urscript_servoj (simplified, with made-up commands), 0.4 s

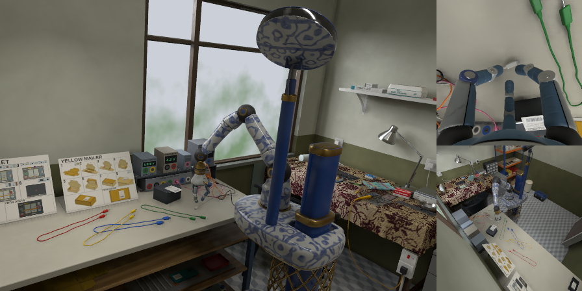R joints 1 42 30 111 -36 37 -9, 457 164 62, 0 -2 -100, 48 88 -2, 26, tips 0 -21 146, 18 10 147, -18 11 147. Torso joints 530. Base. Camera -876 1146 818, 75 -61 -26, -61 -79 9
servoj([0.0153, 0.7348, 0.5207, 1.9439, -0.6205, 0.6386, -0.1549])
rq_move(208)
set_thumb([0.000, -0.021, 0.146])
set_index([0.018, 0.010, 0.147])
set_middle([-0.018, 0.011, 0.147])
set_torso([0.530])
set_base([0.000, 0.000, 0.0000])

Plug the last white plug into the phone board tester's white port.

servoj([-0.0183, 0.7680, 0.4867, 1.9311, -0.6358, 0.6137, -0.1128])
rq_move(207)
set_thumb([0.000, -0.022, 0.146])
set_index([0.018, 0.011, 0.147])
